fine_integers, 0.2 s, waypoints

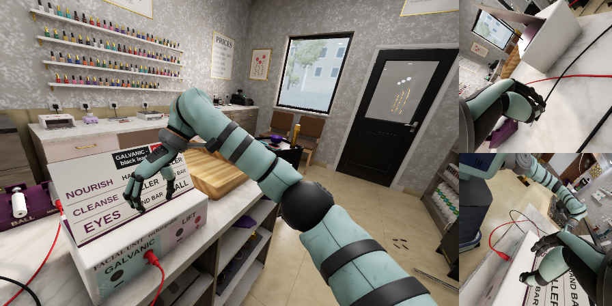R 556 -17 1046, 1 -4 -100, -35 94 -4, 43, tips 12 11 105, 21 67 105, 5 68 105. L 576 298 940, 15 2 -99, -62 78 -8, 0, tips 16 -37 102, 23 -41 103, 3 -50 107. Base. Camera 234 -33 1281, 86 -37 -36, -36 -93 10
55586,-1728,104637,-5511,30870,-623,4341,1231,1148,10465,2052,6731,10531,540,6767,10534,57552,29795,94047,-9936,28270,-470,0,1640,-3749,10207,2258,-4113,10319,348,-4995,10655,0,0,0

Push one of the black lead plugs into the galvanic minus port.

55601,-1715,104613,-5514,30876,-624,4374,1243,1123,10464,2035,6707,10555,576,6716,10575,57548,29835,92572,-9938,28272,-480,0,1919,-5946,8974,1696,-3217,9849,410,-3848,10108,10,-16,1
